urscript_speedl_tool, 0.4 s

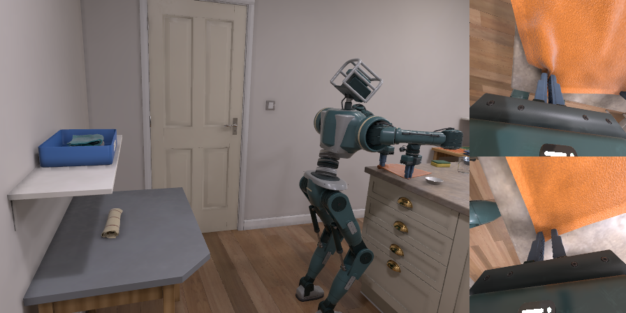R 995 500 1726, 1 100 2, 92 -2 39, 15. L 925 485 1904, 1 100 0, 33 0 -94, 5. Base. Camera 1426, 1 24 97, 100 -4 0

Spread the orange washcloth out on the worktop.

speedl(in_tool([-0.002, -0.060, 0.000, 0.00, 0.00, 0.27]), a=5) # right
rq_move(219) # right
speedl(in_tool([-0.007, -0.006, 0.014, 0.00, -0.03, 0.16]), a=5) # left
rq_move(244) # left
set_base([0.000, 0.000, 0.000])
